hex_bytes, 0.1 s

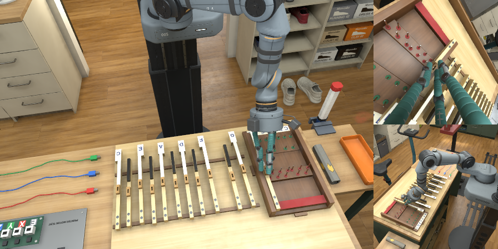R 210 809 467, 3 83 -56, 13 -56 -82, 19. Camera 893, -5 77 63, 100 7 0

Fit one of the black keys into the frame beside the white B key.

7F08307B7800800800D8F
